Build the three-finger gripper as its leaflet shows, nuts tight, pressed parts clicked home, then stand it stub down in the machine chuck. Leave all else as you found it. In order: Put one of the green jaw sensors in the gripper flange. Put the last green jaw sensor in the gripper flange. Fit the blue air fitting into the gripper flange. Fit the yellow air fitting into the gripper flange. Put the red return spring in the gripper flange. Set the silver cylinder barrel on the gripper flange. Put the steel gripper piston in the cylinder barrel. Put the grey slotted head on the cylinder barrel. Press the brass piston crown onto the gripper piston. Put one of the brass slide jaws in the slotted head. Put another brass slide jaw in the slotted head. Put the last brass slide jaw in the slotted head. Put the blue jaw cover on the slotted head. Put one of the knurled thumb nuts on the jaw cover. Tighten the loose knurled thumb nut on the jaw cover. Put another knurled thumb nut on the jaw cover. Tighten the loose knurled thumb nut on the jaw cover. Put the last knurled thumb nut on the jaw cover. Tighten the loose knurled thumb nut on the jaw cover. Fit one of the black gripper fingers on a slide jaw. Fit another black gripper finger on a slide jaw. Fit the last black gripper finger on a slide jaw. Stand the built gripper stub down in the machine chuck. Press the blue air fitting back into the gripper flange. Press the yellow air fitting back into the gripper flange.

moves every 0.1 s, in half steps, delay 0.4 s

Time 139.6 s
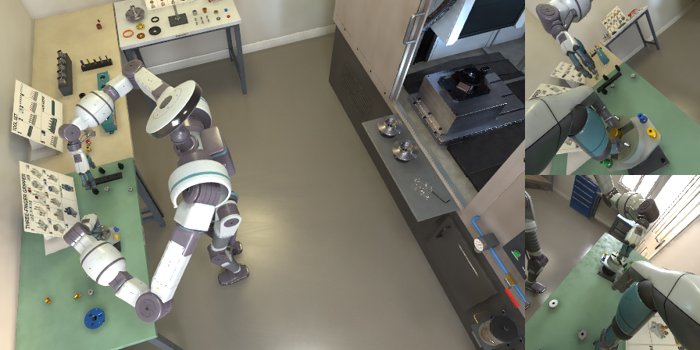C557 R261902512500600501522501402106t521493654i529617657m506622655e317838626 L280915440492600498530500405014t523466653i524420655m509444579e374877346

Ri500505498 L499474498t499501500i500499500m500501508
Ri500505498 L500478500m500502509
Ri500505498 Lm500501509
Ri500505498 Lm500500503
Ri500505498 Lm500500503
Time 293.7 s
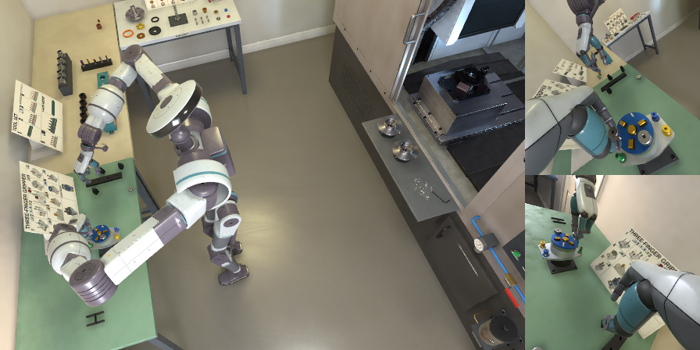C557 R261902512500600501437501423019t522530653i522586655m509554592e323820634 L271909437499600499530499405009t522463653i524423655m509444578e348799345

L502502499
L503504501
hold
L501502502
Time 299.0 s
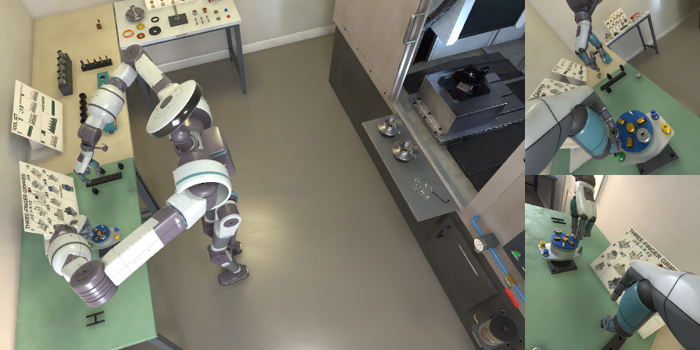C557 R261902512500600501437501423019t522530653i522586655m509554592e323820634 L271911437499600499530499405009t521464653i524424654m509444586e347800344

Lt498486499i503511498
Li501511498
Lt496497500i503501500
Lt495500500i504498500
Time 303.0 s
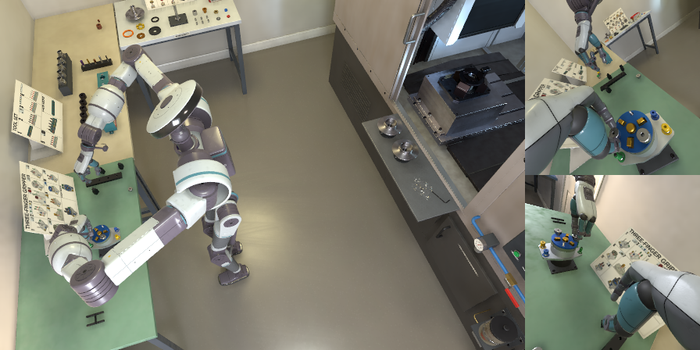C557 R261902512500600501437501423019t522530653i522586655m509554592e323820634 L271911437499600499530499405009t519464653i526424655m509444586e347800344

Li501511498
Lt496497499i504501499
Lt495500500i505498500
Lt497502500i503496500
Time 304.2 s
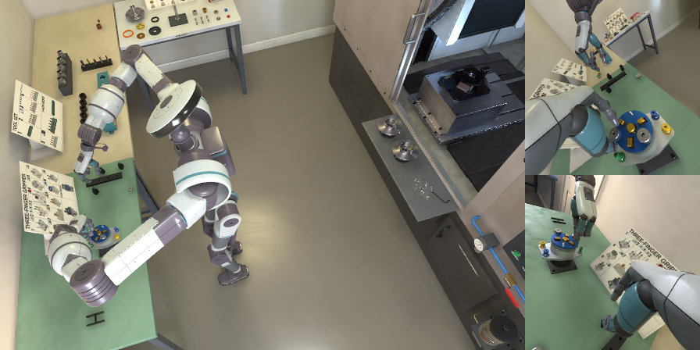C557 R261902512500600501437501423019t522530653i522586655m509554592e323820634 L271911437499600499530499405012t514465654i531420655m509444586e347800345

Li502509498
Lt497490498i503509498
Lt496489498i505509498
Lt495488498i505510497
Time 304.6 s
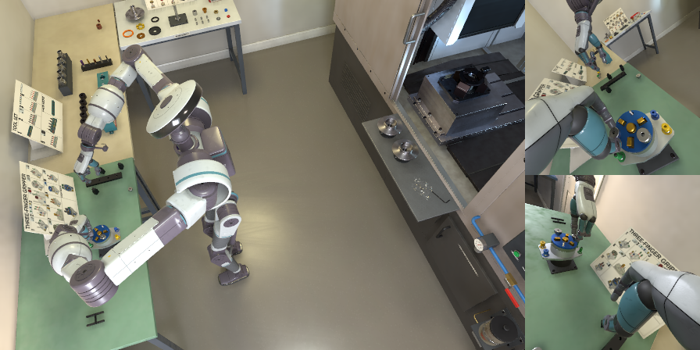C557 R261902512500600501437501423019t522530653i522586655m509554592e323820634 L271911437499600499530499405010t522464653i524423654m509444586e347800344

Lt495487498i505510497
Lt497486499i505511498
Lt498486499i504511498
Li502511498
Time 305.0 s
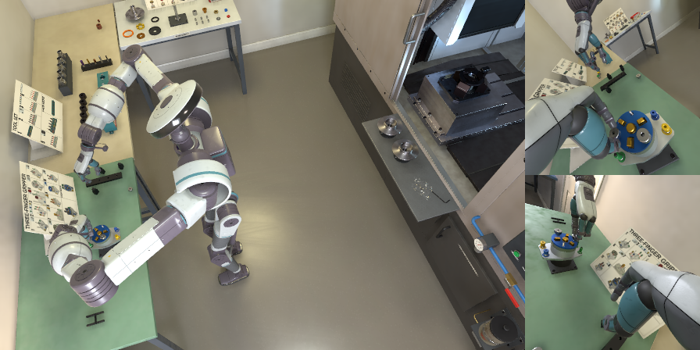C557 R261902512500600501437501423019t522530653i522586655m509554592e323820634 L271911437499600499530499405009t518463653i527424655m509444586e347800345

Lt496496499i503502500
Lt495500499i504499500
Li504497500
Lt500504500i500495500
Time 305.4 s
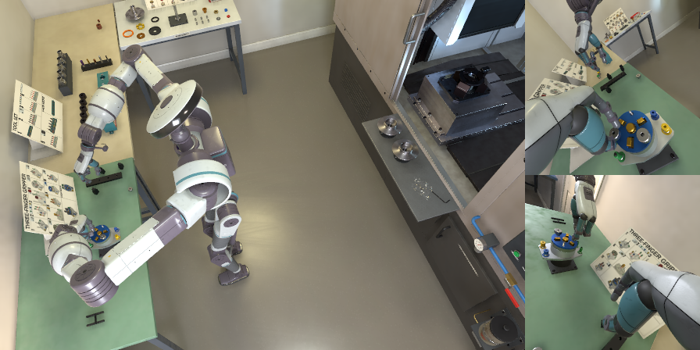C557 R261902512500600501437501423019t522530653i522586655m509554592e323820634 L271911437499600499530499405002t510459654i536428655m509444586e347800344

Lt508508500i493492500
Lt514509500i486491500
Lt515508500i485493500
Lt510502500i490499500
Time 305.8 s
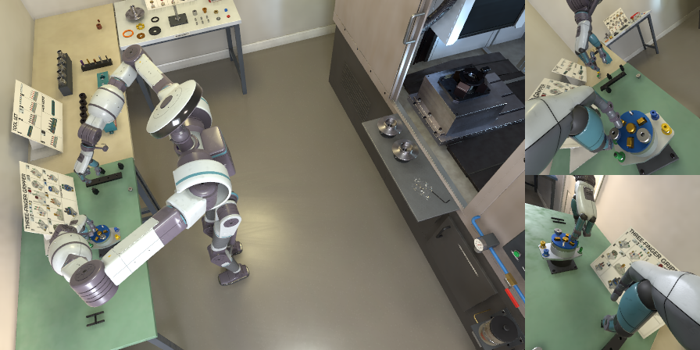C557 R261902512500600501437501423019t522530653i522586655m509554592e323821634 L271911437499600499530499405000t505457653i540430655m509444586e347800345

Lt506495499i496506499
Lt503489498i500511498
Lt500489498i501511498
Lt499490498
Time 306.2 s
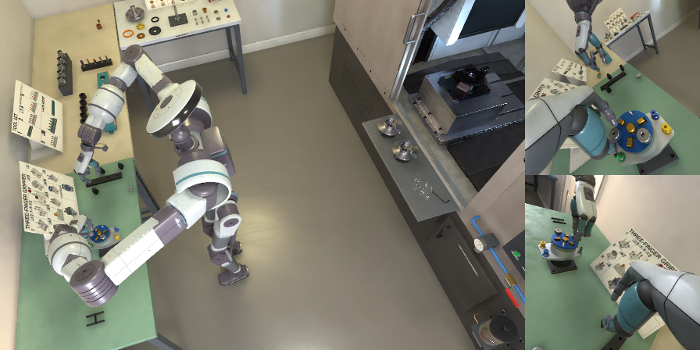C557 R261902512500600501437501423019t522530653i522586655m509554592e323820634 L271911437499600499530499405014t517466653i528419655m509444586e347800345

Lt498490499i503509498
Lt496490498i504509497
Lt496489498i506510497
Lt496488498i506510497
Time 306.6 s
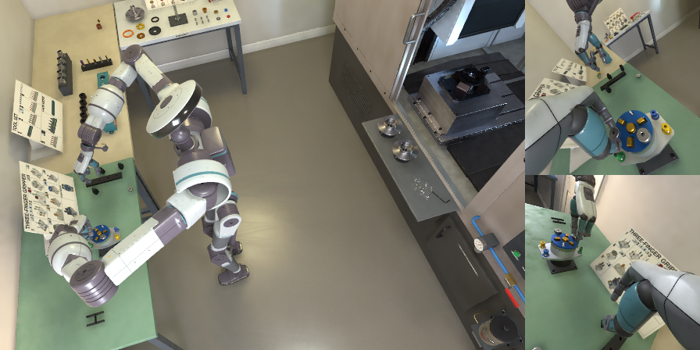C557 R261902512500600501437501423019t522530653i522586655m509554592e323820634 L271911437499600499530499405010t522464653i524424655m509444586e347800344

Lt496487499i505511498
Lt497486499i503511498
Li502511498
Lt496495499i503503499
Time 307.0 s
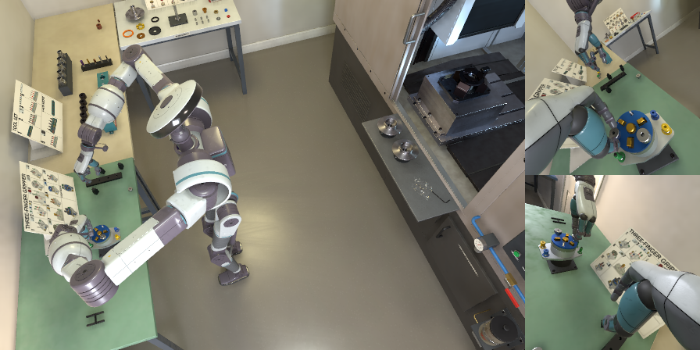C557 R261902512500600501437501423019t522530653i522586655m509554592e323820634 L271911437499600499530499405008t517463653i528425655m509444586e347800345

Lt496498499i504500499
Lt495500500i504498500
Lt498503500i502496500
Lt504507500i496493500
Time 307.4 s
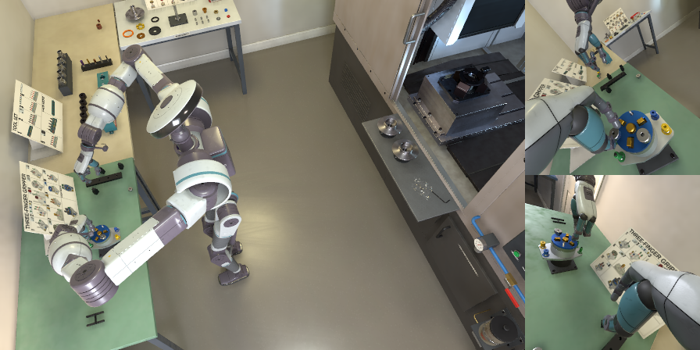C557 R261902512500600501437501423019t522530653i522586655m509554592e323820634 L271911437499600499530499405001t509458654i536429655m509444586e347800345

Lt512509500i489491500
Lt516508500i485493500
Lt513504499i488497500
Lt508497499i494503499
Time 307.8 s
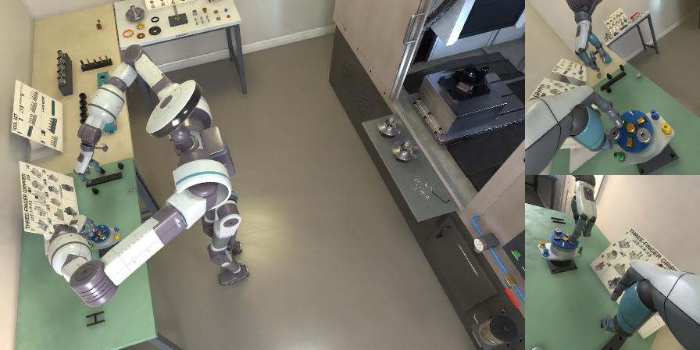C557 R261902512500600501437501423019t522530653i522586655m509554592e323821634 L271911437499600499530499405002t504458653i541428655m509444586e347800345

Lt503491499i498509499
Lt502489499i501511499
Lt499490498i501509498
Lt498490498i502509498
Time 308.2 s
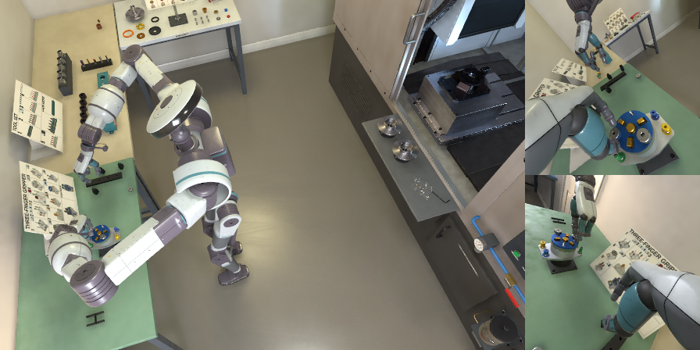C557 R261902512500600501437501423019t522530653i522586655m509554592e323820634 L271911437499600499530499405015t519467653i526419655m509444586e347800345

Lt497490498i504509498
Lt496489498i505509498
Lt496488498i506510498
L500502500t496487498i505511497
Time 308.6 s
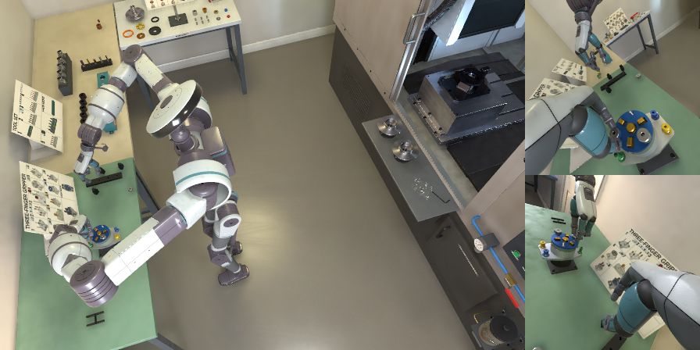C557 R261902512500600501437501423019t522530653i522586655m509554592e323820634 L271911437499600499530499405010t522464653i524424655m509444586e347800344

Lt497486498i504511497
Lt498486498i502511497
Lt500487499i501511498
Lt496497500i503501500
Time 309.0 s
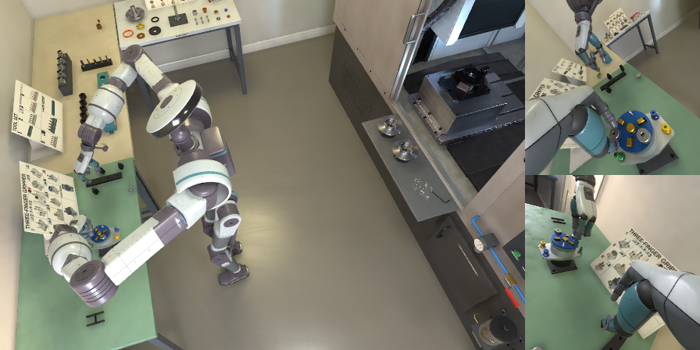C557 R261902512500600501437501423019t522530653i522586655m509554592e323820634 L271911437499600499530499405007t516462653i530425655m509444586e347800344

Lt496500500i505498500
Lt497502500i504496500
Lt502505500i499494500
Lt509509500i491492500
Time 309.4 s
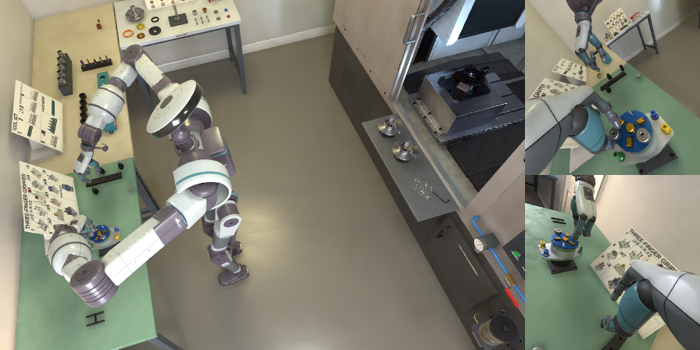C557 R261902512500600501437501423019t522530653i522586655m509554592e323820634 L271911437499600499530499405000t508457653i537430655m509444586e347800344

Lt515509500i486492500
Lt514507500i486494500
R500500500 Lt509500499i491501499
Lt505493499i497507499
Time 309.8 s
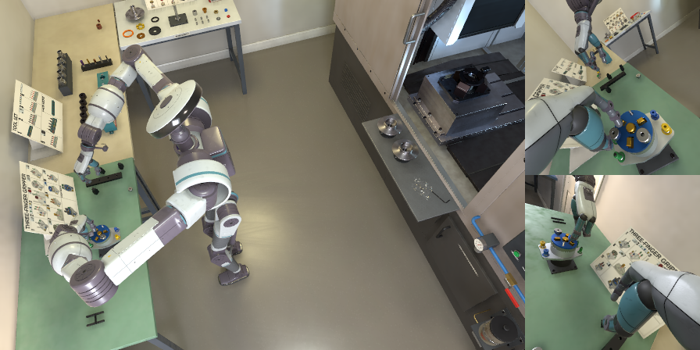C557 R261902512500600501437501423019t522530653i522586655m509554592e323821634 L271911437499600499530499405003t504459653i541427655m509444586e347801345

Lt502489498i500511498
Lt499490498i501510498
Lt499490498i502509498
Lt497490498i503509498
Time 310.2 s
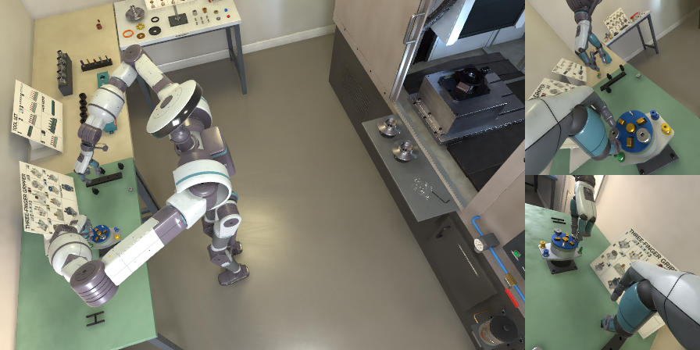C557 R261902512500600501437501423019t522530653i522586655m509554592e323820634 L271911437499600499530499405015t520467654i526419655m509444586e347801345

Lt497490498i505509498
Lt496489498i505510498
Lt496487498i506510498
Lt496487499i504511498
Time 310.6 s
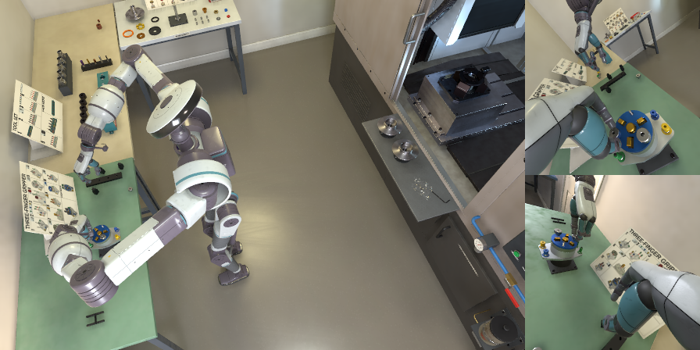C557 R261902512500600501437501423019t522530653i522586655m509554592e323820634 L271911437499600499530499405009t521464653i524424654m509444586e347801344

Lt497486499i503511498
Li501511497
Lt496496499i503502499
Lt496499499i505499499
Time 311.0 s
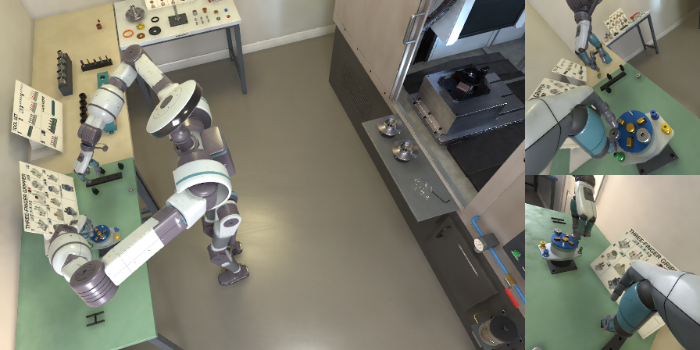C557 R261902512500600501437501423019t522530653i522586655m509554592e323820634 L271911437499600499530499405007t514462653i531426655m509444586e347800344

Lt496500500i505498500
Lt499503500i501496500
Lt506507500i495493500
Lt513509500i487491500
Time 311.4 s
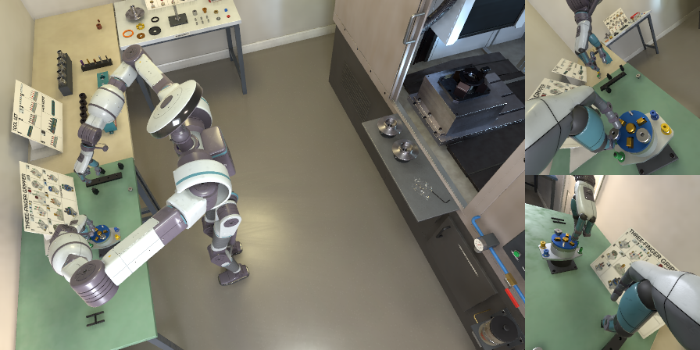C557 R261902512500600501437501423019t522530653i522586655m509554592e323820634 L271911437499600499530499405000t507458654i537430655m509444586e347800344

Lt516508500i485493501
Lt512503499i489498500
Lt506496499i495505499
Lt502490498i499510498
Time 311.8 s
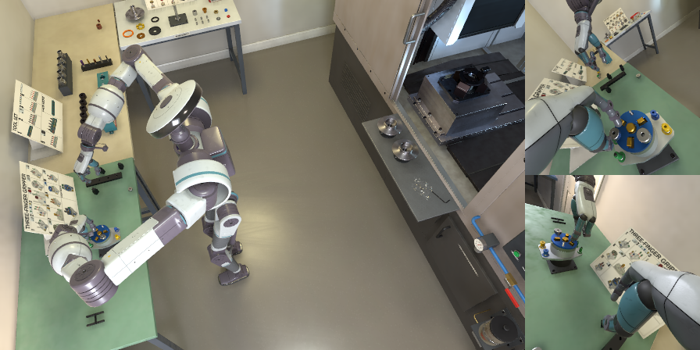C557 R261902512500600501437501423019t522530653i522586655m509554592e323820634 L271911437499600499530499405005t506460653i539426654m509444586e347801345

Lt502489498i501511498
Lt499490498
Lt498490498i503509498
Lt496490499i504509498
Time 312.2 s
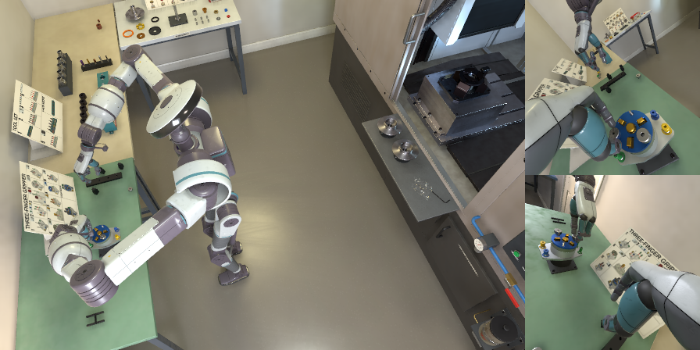C557 R261902512500600501437501423019t522530653i522586655m509554592e323820634 L271911437499600499530499405013t522466653i524421655m509444586e347801345

Lt496489499i505510498
Lt496488498i506510497
Lt496487498i505511497
Lt497486498i504511497
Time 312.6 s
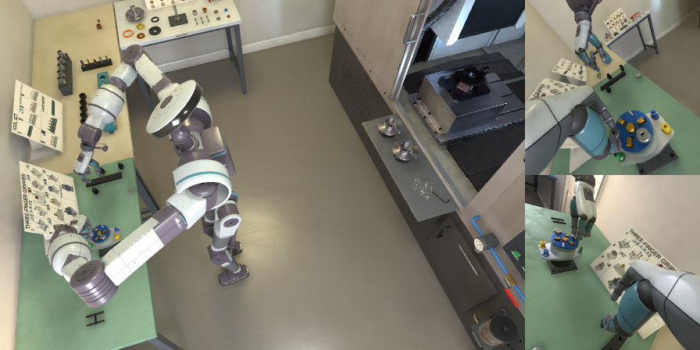C557 R261902512500600501437501423019t522530653i522586655m509554592e323820634 L271911437499600499530499405009t521464653i524424655m509444586e347801344

Lt499487499i502511498
Lt500487499i500510498
Lt496498500i503501500
Lt495500500i505498500
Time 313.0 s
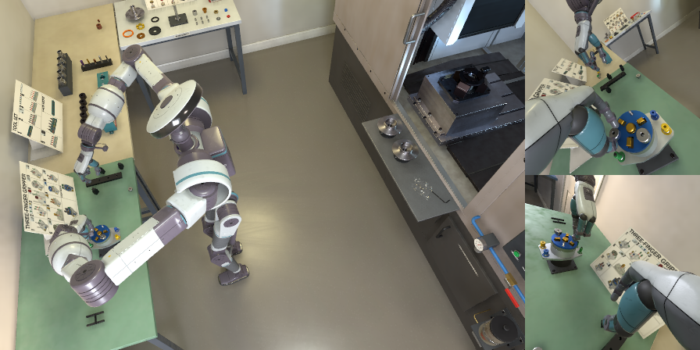C557 R261902512500600501437501423019t522530653i522586655m509554592e323820634 L271911437499600499530499405005t513461653i533426655m509444586e347800344

Lt497502499i503496500
Lt503506499i498493500
Lt511509500i490491500
Lt516509500i486492500
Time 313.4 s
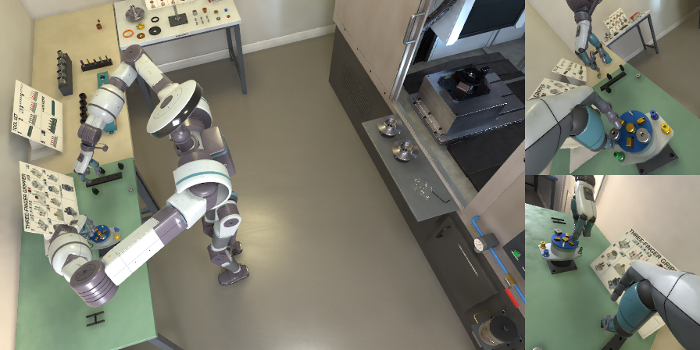C557 R261902512500600501437501423019t522530653i522586655m509554592e323820634 L271911437499600499530499405000t507457654i538430655m509444586e347800344

Lt514505500i487496500
Lt508499499i492502499
Lt503493499i497508499
Lt501489498i500511498
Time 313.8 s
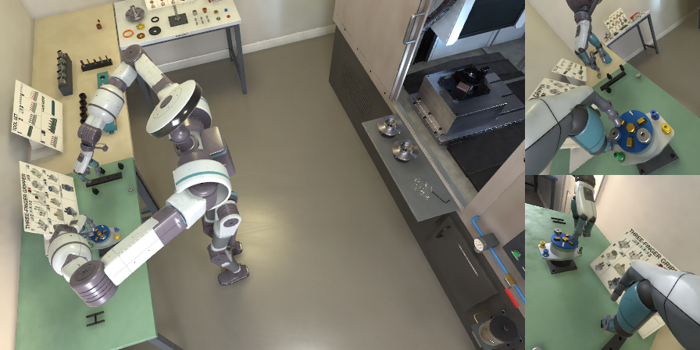C557 R261902512500600501437501423019t522530653i522586655m509554592e323820634 L271911437499600499530499405008t508462653i537423655m509444586e347800345

Lt499490498i501510498
Li502509498
Lt497490498i503509498
Lt496489498i505509498
